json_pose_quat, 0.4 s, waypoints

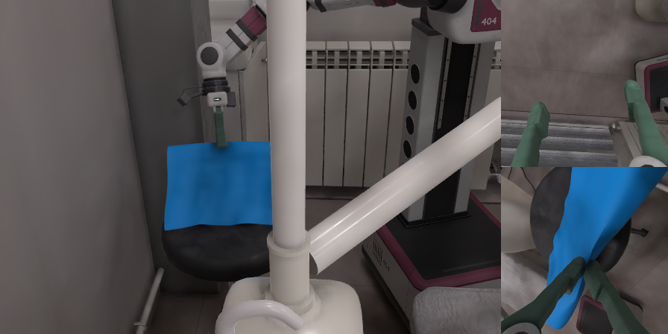R 45 -684 696, 47 -5 -88, -88 10 -47, 1. L 411 569 823, 0 0 -100, 0 -100 0, 100. Camera 1366 -892 1446, -83 18 -52, 23 97 -4
{"right": {"position": [0.045, -0.684, 0.696], "rotation": [0.163, -0.648, 0.722, -0.177], "gripper": 0.001}, "left": {"position": [0.411, 0.569, 0.823], "rotation": [0.000, 1.000, 0.000, 0.000], "gripper": 0.100}}

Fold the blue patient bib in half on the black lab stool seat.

{"right": {"position": [0.029, -0.682, 0.695], "rotation": [0.107, -0.660, 0.735, -0.118], "gripper": 0.000}, "left": {"position": [0.411, 0.569, 0.824]}}
